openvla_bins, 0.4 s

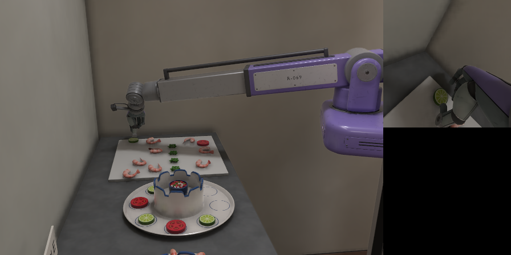R -245 31 1491, 1 95 31, -24 -30 93, 28, tips 15 15 107, 16 81 108, 7 36 87, -8 31 78, -18 32 70. Base. Camera 532, -1 -95 -31

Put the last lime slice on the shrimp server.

129 145 133 128 128 128 77 128 128 128 128 128 128 128 128 128 128 128 128 128 128 128 128 128 128
